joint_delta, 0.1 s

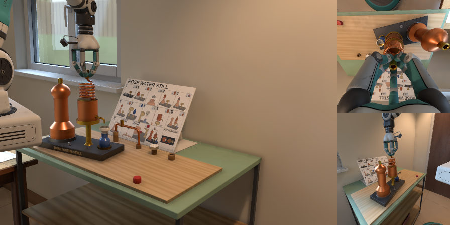R joints -35 15 101 -1 65 -13, 477 291 332, -1 -2 -100, 67 75 -2, 13, tips 0 -15 147, 13 -4 147, 8 11 146, -9 12 147, -15 -5 147. Torso joints 774. Base. Camera -105 -936 492, 62 75 -23, 78 -63 3

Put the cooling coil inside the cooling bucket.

R500503503500494500487t500513492i481505488m489488491r511484488l520504488 B500500500
